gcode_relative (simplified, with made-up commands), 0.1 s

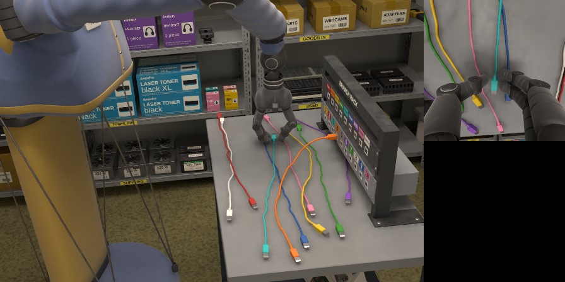R 667 53 23, -1 4 -100, -99 -15 0, 22, tips 0 -23 176, 15 21 178, -15 22 178. Base. Camera 882 -1336 802, -25 83 -49, 96 25 -7

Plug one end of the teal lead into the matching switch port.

G91 G1 X-0.1 Y0.0 Z-0.7 A0.0 B0.0 C0.0 S20.3
M100 (thumb) 0.0 2.3 -0.2
M100 (index) 0.0 -1.3 0.1
M100 (middle) 0.0 -1.9 0.5
